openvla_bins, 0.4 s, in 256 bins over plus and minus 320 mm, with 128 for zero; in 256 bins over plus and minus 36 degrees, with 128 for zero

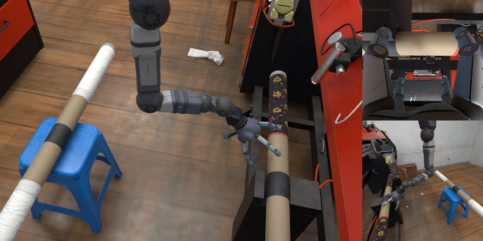R 323 97 1254, 68 58 45, 64 -77 3, 150, tips 0 -86 147, 86 0 146, 0 86 147, -86 0 147. Base. Camera 1658, 5 -65 -76

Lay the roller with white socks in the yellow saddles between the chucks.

125 125 125 129 129 128 255 128 128 128 128 128 128 128 128 128 128 128 128 128 128 128
